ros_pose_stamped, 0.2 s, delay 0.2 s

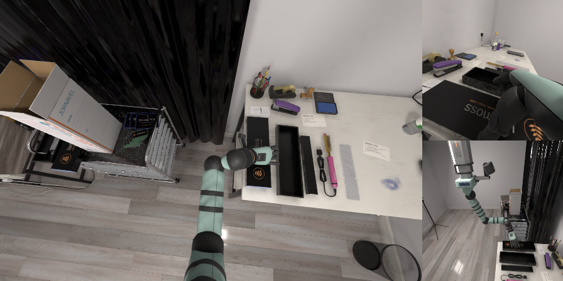R 518 -197 80, 46 -10 -88, 2 -99 12, 96, tips 16 -23 119, 27 115 120, 5 115 124, -17 115 119, -44 122 85. Base. Camera 256 6 798, 36 4 -93, 11 -99 0
pose: {position: {x: 0.5182, y: -0.1972, z: 0.0798}, orientation: {x: 0.969, y: 0.023, z: 0.238, w: 0.056}}
gripper: {position: 0.0960}
thumb: {thumb_x: 0.0159, thumb_y: -0.0230, thumb_z: 0.1187}
index: {index_x: 0.0270, index_y: 0.1155, index_z: 0.1200}
middle: {middle_x: 0.0050, middle_y: 0.1146, middle_z: 0.1237}
ring: {ring_x: -0.0170, ring_y: 0.1150, ring_z: 0.1188}
little: {little_x: -0.0442, little_y: 0.1219, little_z: 0.0850}
base: {forward: 0.0000, left: 0.0000, turn_left: 0.000}

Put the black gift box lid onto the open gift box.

pose: {position: {x: 0.5181, y: -0.1973, z: 0.0375}, orientation: {x: 0.969, y: 0.023, z: 0.239, w: 0.057}}
thumb: {thumb_x: 0.0160, thumb_y: -0.0230, thumb_z: 0.1191}
index: {index_x: 0.0275, index_y: 0.1170, index_z: 0.1192}
middle: {middle_x: 0.0050, middle_y: 0.1143, middle_z: 0.1243}
ring: {ring_x: -0.0171, ring_y: 0.1152, ring_z: 0.1187}
little: {little_x: -0.0448, little_y: 0.1225, little_z: 0.0844}
base: {forward: -0.0001, left: -0.0002, turn_left: 0.000}
